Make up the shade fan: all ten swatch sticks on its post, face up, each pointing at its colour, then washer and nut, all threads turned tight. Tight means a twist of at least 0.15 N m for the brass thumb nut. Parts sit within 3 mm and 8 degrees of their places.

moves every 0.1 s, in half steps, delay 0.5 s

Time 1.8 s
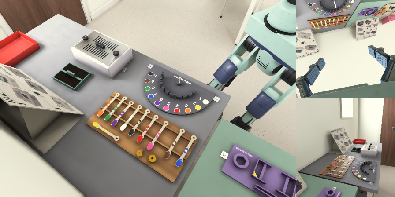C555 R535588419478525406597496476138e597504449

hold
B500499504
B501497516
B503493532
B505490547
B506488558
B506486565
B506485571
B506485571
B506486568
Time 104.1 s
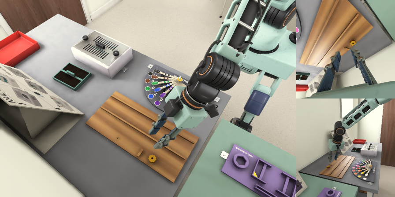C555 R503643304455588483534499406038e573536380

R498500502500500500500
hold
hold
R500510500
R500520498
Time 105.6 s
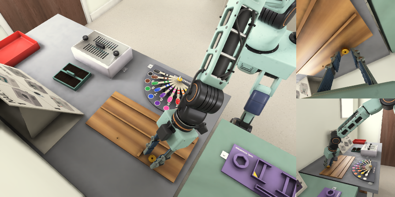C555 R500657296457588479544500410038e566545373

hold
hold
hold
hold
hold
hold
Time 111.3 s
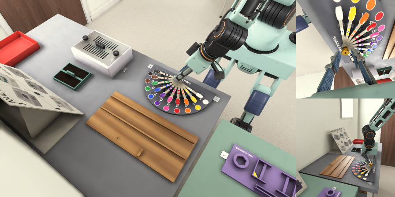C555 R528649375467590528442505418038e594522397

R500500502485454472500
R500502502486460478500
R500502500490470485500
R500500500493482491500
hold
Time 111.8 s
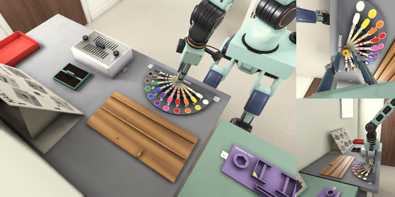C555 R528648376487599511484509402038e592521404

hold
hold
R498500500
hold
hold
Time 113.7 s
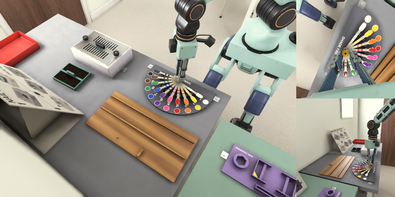C555 R527648376501600499511499401023e587522408

R500500500502610500500
R500500500502612498500
R500500498500612498500
R500500498500610500500
R500500498502610500500
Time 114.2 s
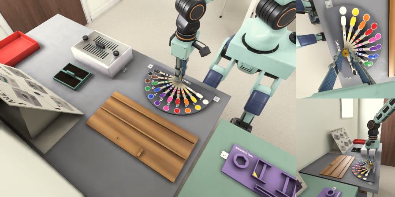C555 R527648376500600499438500421023e588522406

R498500498500612498500
R498498498500612500500
R498498498500610500500
R498498500500612500500
R498498500500610500500
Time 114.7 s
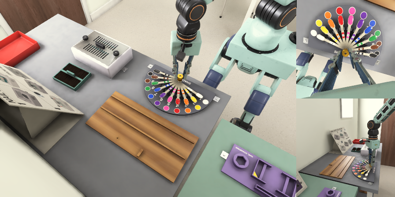C555 R527648376500600499401500512023e589522404

R498498500500610500500
R498498500502612500500
R498498500502612500500
R498498500502612500500
R498498500502612500500
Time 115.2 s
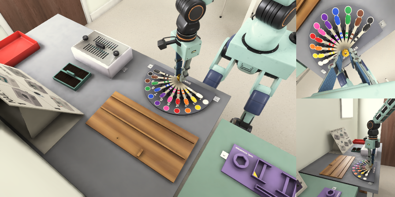C555 R528648376501600499461501592023e590522401

R498498502502612500500
R498498502502610500500
R498498502502612500500
R498498502502612498500
R500498502502612498500
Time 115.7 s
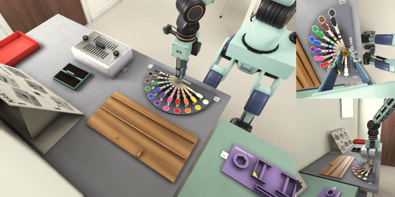C555 R527649376501600499560500580023e591522398

R500498502502604500500
R500498502502590500500
R500498502502574498500e503502494
R500498502502554500500
R500498502500532500500
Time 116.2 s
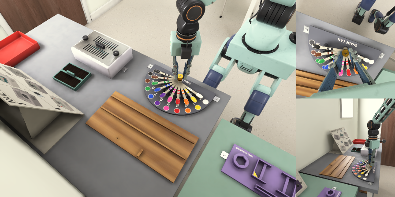C555 R527649376501600499599499489023e592523394

R500498502500514500500
hold
hold
R500498500500500500511
hold
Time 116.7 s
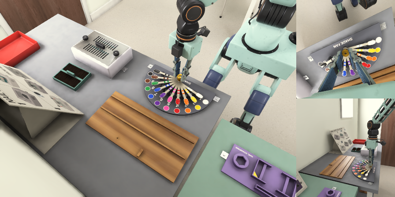C555 R527649376500600499570499428023e594523392

hold
R502500500
R502500500500494500500
R500500500500472500500
R500500500500446500500
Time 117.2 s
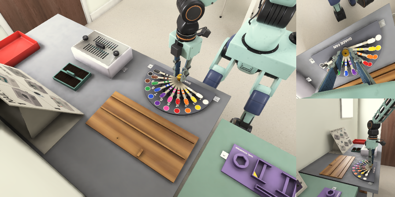C555 R527648376500600499567499425029e594523391

R500500500500418500500
R500500500500398500500
R500500500500392500500
R500500500500390500500
R500500500498390500500
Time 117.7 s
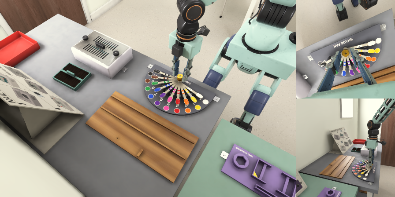C555 R527648376501600499577499436034e594523392

R500500500498388500500
R500500500500390500500
R500500500500388500500
R498500500498388500500
R500500500498390500500
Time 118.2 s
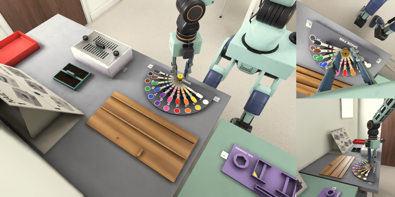C555 R527648376501600500597499526034e592523396

R500500500500390500500
R500500500500388500500
R500500500498390500500
R500500502498390500500
R500500502500388500500
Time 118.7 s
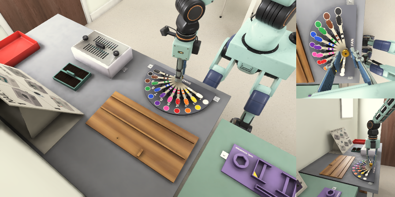C555 R527648376501600499527501596034e590522399

R500500500500388500500
R500500498498390500500
R500500500498390500500
R500500500500390502500
R500500500500390502500
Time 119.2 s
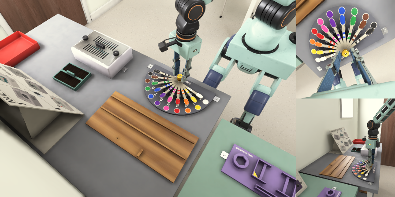C555 R527648376501600499431501572034e589522402

R500500500500390500500
R500502500500388500500
R500502500500388500500
R500500502498392500500
R500500500498408500500
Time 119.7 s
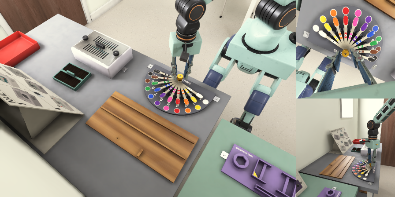C555 R527648376500600499403500477034e588522404

R500500500500430500500
R500500500500460500500
R500500500500486500500
hold
hold
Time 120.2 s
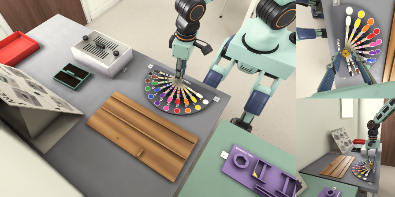C555 R527648376501600499468499405034e587522407

R500500500500502500466
hold
hold
hold
hold
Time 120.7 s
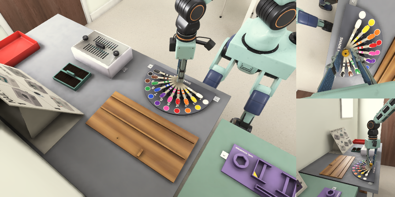C555 R527648376501600499493499400034e587522408

hold
R500500500500514500500
R500500500500540500500
R500500500500568500500
R500500500500592500500
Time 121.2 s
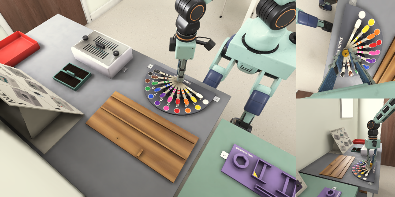C555 R527648376501600499493499400023e587522408

R500500500502608500500
R500500500502610500500
R500500500500610500500
R500500500500612498500
R500498500500612498500
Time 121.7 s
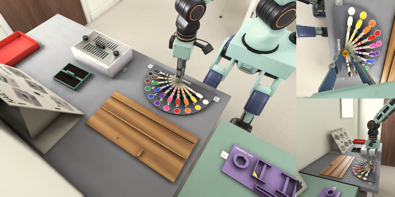C555 R527649376501600499457499410023e587522407

R500498500502612498500
R500498500502610498500
R498498500500612500500
R498498500500610500500
R498498500500612500500
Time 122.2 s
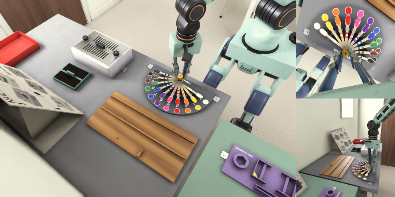C555 R527649376501600499400501491023e588522405

R498498500500612500500
R498498500500610500500
R498498500502610500500
R498498500502612500500
R498498500502610500500
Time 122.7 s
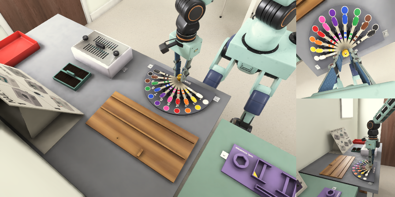C555 R527649376501600499441501581023e589522402

R498498500502612500500
R498498500502612500500
R498498500502612500500
R498498500502610500500
R500498500500612498500
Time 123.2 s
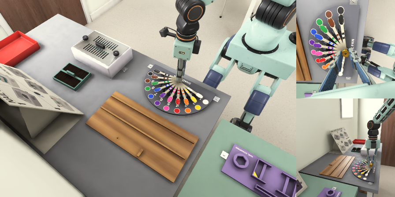C555 R527649376501600499540501592023e590522399

R500498500500610500500
R500498500502612500500
R500498500502594498500
R500498500500564498500
R500498500500542500500
